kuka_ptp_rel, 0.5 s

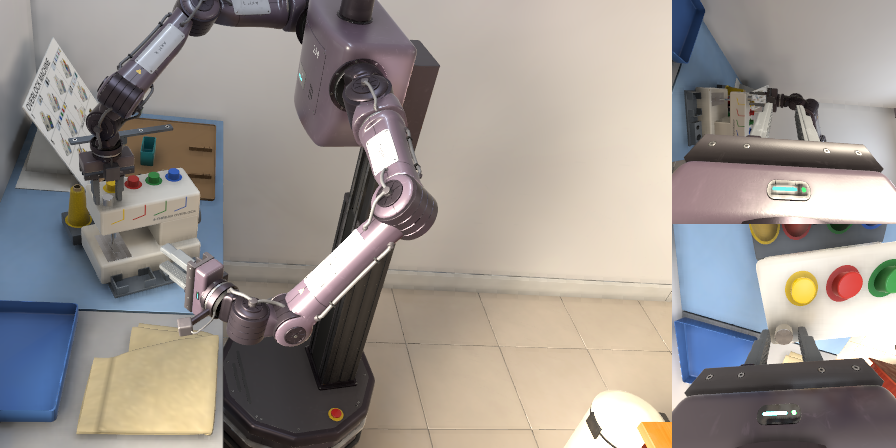R joints 95 -8 -126 52 -62 26 50, 576 14 236, 0 -1 -100, -97 -24 0, 40. L joints 66 86 -115 82 56 57 7, 485 395 379, 56 -83 0, 0 -1 100, 32. Torso joints 873. Base. Camera 627 1388 1282, -33 -72 -61, -94 28 18

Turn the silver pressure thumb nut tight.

R: PTP_REL {A1 0.20, A2 0.35, A3 0.56, A4 0.68, A5 -0.29, A6 -0.71, A7 -58.13}
L: PTP_REL {A1 0.40, A2 0.29, A3 -0.08, A4 0.33, A5 -0.47, A6 0.09, A7 -0.22}
SET_torso({t1 -1.5})
